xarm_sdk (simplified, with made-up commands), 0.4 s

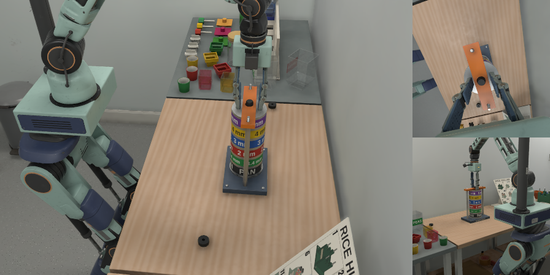R 552 -41 267, 0 0 -100, 100 0 0, 47. Base. Camera 568 -1011 934, -11 76 -64, 99 12 -2
arm.set_servo_cartesian([552.1, -41.2, 267.2, -179.8, -0.2, 90.3])
arm.set_gripper_position(290)
base.move(0.0, 0.0, 0.0)

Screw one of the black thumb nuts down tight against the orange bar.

arm.set_servo_cartesian([550.9, -56.4, 323.6, -179.9, -0.2, 89.8])
base.move(0.0, -0.1, 0.0)
